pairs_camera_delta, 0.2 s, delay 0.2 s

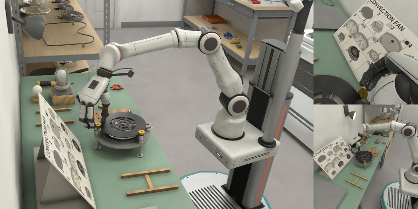R -245 76 1460, 1 88 48, -60 39 -70, 35, tips 22 38 177, 34 95 178, 8 95 178, -14 57 94, -30 55 85. Base. Camera 919, 8 -87 -48

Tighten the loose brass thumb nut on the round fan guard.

position x=+0 y=+0 z=+0 rotation rx=-0.1 ry=-0.1 rz=+0.1 grip=-9 thumb thumb_x=-1 thumb_y=+4 thumb_z=+0 index index_x=+0 index_y=-4 index_z=+0 middle middle_x=+1 middle_y=-5 middle_z=-1 ring ring_x=+0 ring_y=+0 ring_z=+0 little little_x=+0 little_y=+0 little_z=+0 | base forward=+0 left=+0 turn_left=+0.0
